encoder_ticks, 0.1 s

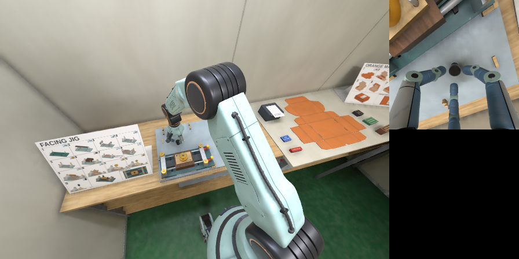R joints -20 41 93 -4 39 -5, 497 188 68, 0 0 -100, 88 47 0, 38, tips 0 -27 146, 24 13 147, -23 13 146. Torso joints 290. Base. Camera 44 192 734, 59 -15 -79, -24 -97 0
1820,2514,3107,2005,2497,1990,38,0,-27,146,24,13,147,-23,13,146,290,0,0,2048

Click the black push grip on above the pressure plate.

1819,2515,3108,2003,2493,1992,37,0,-27,146,24,13,147,-23,13,146,290,0,0,2048
